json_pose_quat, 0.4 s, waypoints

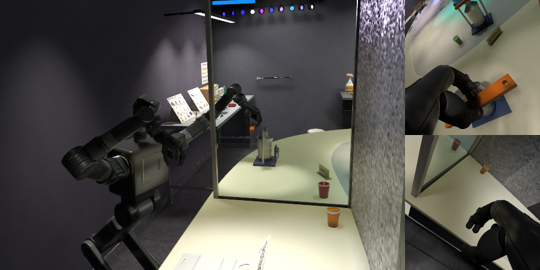R 363 -162 223, 0 0 -100, 94 35 0, 28, tips 15 25 125, 24 68 126, 6 68 125, -10 40 66, -21 40 59. L 373 546 236, -1 -1 -100, -93 -36 1, 19, tips 16 -28 124, 24 -63 125, 6 -63 125, -10 -43 56, -22 -41 51. Base. Camera 1249 -1241 663, -55 80 -23, 83 55 -5
{"right": {"position": [0.363, -0.162, 0.223], "rotation": [0.001, 0.569, 0.822, 0.000], "gripper": 0.028, "thumb": [0.015, 0.025, 0.125], "index": [0.024, 0.068, 0.126], "middle": [0.006, 0.068, 0.125], "ring": [-0.010, 0.040, 0.066], "little": [-0.021, 0.040, 0.059]}, "left": {"position": [0.373, 0.546, 0.236], "rotation": [0.006, 0.826, -0.564, -0.001], "gripper": 0.019, "thumb": [0.016, -0.028, 0.124], "index": [0.024, -0.063, 0.125], "middle": [0.006, -0.063, 0.125], "ring": [-0.010, -0.043, 0.056], "little": [-0.022, -0.041, 0.051]}, "base": [0.000, 0.000, 0.000]}

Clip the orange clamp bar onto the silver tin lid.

{"right": {"position": [0.363, -0.163, 0.223], "rotation": [0.000, 0.565, 0.825, 0.000], "gripper": 0.029}, "left": {"position": [0.403, 0.626, 0.231], "rotation": [0.001, 0.807, -0.591, -0.002], "gripper": 0.005, "thumb": [0.016, -0.041, 0.120], "index": [0.022, -0.055, 0.123], "middle": [0.006, -0.056, 0.122], "little": [-0.021, -0.040, 0.052]}, "base": [0.000, 0.001, 0.000]}
